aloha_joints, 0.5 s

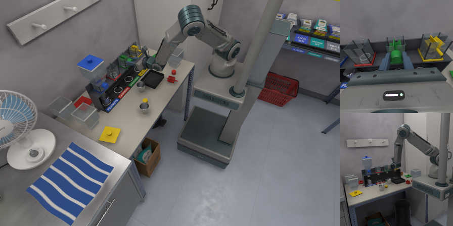R joints -65 46 -35 126 39 -49 11, 596 218 180, 96 -4 -27, -4 -100 0, 33. Torso joints 550. Base. Camera -48 995 940, 25 -54 -80, -90 -43 0
[-1.127, 0.804, -0.602, 2.199, 0.682, -0.851, 0.189, 0.30, 0.550, 0.000, 0.000, 0.000]

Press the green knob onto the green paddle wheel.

[-1.101, 0.818, -0.604, 2.168, 0.663, -0.843, 0.194, 0.22, 0.550, 0.000, 0.000, 0.000]
